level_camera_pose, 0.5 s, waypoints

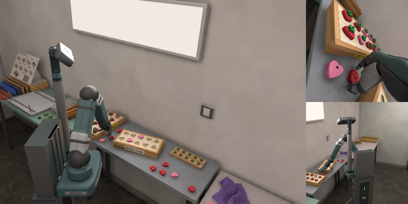R -266 1060 1444, 24 97 4, -15 0 99, 32, tips 15 15 124, 15 79 125, 7 44 74. Camera 1081, 3 46 89, 100 -6 0
R433765611524597504485500599032t500500500i500500500m500500500

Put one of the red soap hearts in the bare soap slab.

R434765611524597504485500599020t500508500i500491500
